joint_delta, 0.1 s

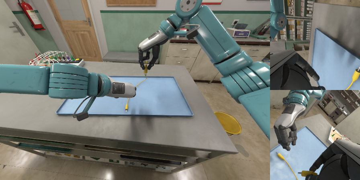R joints 101 18 -51 73 97 -93 -33, 561 -49 193, 1 3 -100, 1 100 3, 1, tips 15 35 124, 16 57 125, 6 45 62. L joints 113 42 -90 135 53 -55 3, 479 36 116, 69 0 -72, 0 100 1, 7, tips 16 -31 124, 16 -63 125, 6 -43 74. Torso joints 191. Base. Head 0 43. Camera 202 0 389, 73 0 -68, 0 -100 0

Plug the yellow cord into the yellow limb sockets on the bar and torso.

R488546519520516476481499t502514496i503486494m500500500 L509492499406713540400499t499501500i500500500m499500500 B500500500 E501500
